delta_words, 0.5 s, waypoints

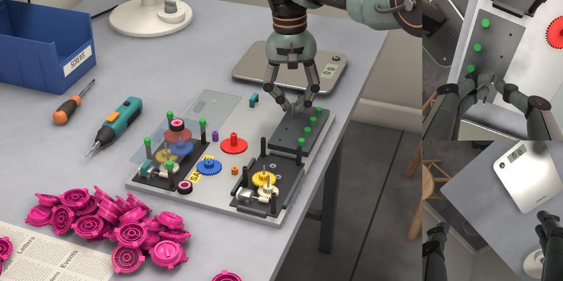R 213 519 1384, 0 100 0, -83 0 -55, 126, tips 0 -75 146, 12 74 147, -12 74 147. L 127 681 1045, 6 99 -10, -99 7 10, 6, tips 0 12 145, 12 -11 147, -12 -12 147. Base. Camera 735, -2 59 81, 100 4 0

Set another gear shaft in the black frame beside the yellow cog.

R right 0 tipaway 0 L close 6t500496500i500505500m500505500 B500500500
